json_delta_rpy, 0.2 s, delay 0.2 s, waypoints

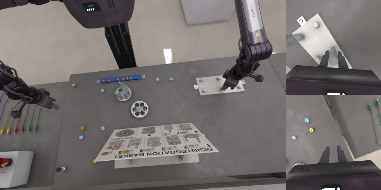R 421 -337 157, 0 0 -100, -44 -90 0, 23. L 422 559 55, 0 0 -100, 75 -66 0, 25. Base. Camera 716 123 790, -40 -2 -92, 14 99 -9

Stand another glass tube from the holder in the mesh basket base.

{"right": {"position": {"x": 0.0, "y": -0.5, "z": -0.2}, "rotation": {"roll": -0.1, "pitch": 0.0, "yaw": 0.0}}, "left": {"position": {"x": 0.0, "y": 0.0, "z": 30.0}, "rotation": {"roll": -0.1, "pitch": -0.3, "yaw": 0.7}, "grip": 0.18}}
